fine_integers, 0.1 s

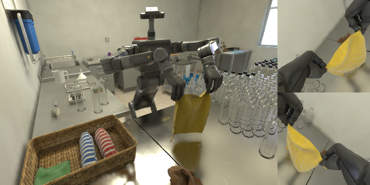R 577 -188 293, 0 2 -100, 98 18 0, 0, tips 16 41 126, 22 50 126, 8 48 126, -12 47 122, -28 49 110. L 591 11 293, 0 -1 -100, -95 31 0, 0, tips 14 -46 123, 21 -53 126, 3 -49 126, -12 -47 122, -28 -49 109. Base. Camera 1111 -641 604, -84 38 -38, 43 90 -4
57697,-18817,29345,-20085,-24042,-209,0,1598,4117,12584,2173,4985,12553,771,4791,12572,-1249,4714,12194,-2787,4871,10954,59112,1073,29294,18399,-25320,155,0,1423,-4590,12329,2123,-5290,12638,266,-4887,12622,-1247,-4711,12159,-2752,-4871,10898,0,0,0

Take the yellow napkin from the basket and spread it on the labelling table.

57715,-18826,29362,-20087,-24047,-208,0,1858,7749,10840,1869,2996,11614,466,3795,12000,-1247,4786,12189,-2791,4933,10952,59105,1075,29302,18409,-25312,158,0,1929,-7320,10838,1908,-3095,11717,472,-3952,12081,-1245,-4733,12156,-2712,-4909,10874,5,-2,-1
